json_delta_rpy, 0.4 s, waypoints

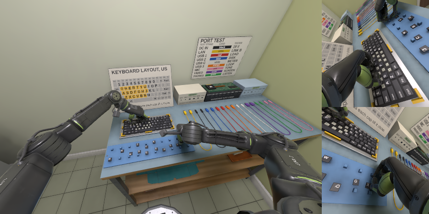R 417 -186 3, 1 -1 -100, 97 -25 1, 3, tips 18 33 106, 18 59 107, 6 44 71, -10 40 63, -21 39 57. L 572 24 14, -1 1 -100, -3 100 1, 14, tips 17 -26 106, 17 -68 108, 7 -44 74, -10 -41 66, -21 -39 60. Base. Camera 106 -18 516, 75 -16 -64, -20 -98 0

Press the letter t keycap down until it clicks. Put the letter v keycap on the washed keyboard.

{"right": {"position": {"x": 0.2, "y": 0.6, "z": 5.3}, "grip": 0.00, "thumb": {"thumb_x": 0.0, "thumb_y": 2.0, "thumb_z": -1.0}, "index": {"index_x": 0.0, "index_y": -3.0, "index_z": 0.0}, "middle": {"middle_x": 0.0, "middle_y": 0.0, "middle_z": -3.9}, "ring": {"ring_x": 0.1, "ring_y": 1.0, "ring_z": -3.8}, "little": {"little_x": 0.5, "little_y": 1.3, "little_z": -3.3}}, "left": {"position": {"x": 0.1, "y": 0.1, "z": -0.1}, "thumb": {"thumb_x": 0.0, "thumb_y": 0.1, "thumb_z": 0.0}, "index": {"index_x": -0.7, "index_y": -0.6, "index_z": 0.0}, "middle": {"middle_x": 0.0, "middle_y": -0.3, "middle_z": -0.7}, "ring": {"ring_x": 0.0, "ring_y": -0.1, "ring_z": -0.3}, "little": {"little_x": 0.2, "little_y": 0.0, "little_z": 0.1}}, "base": {"forward": -0.1, "left": -0.2, "turn_left": 0.0}}
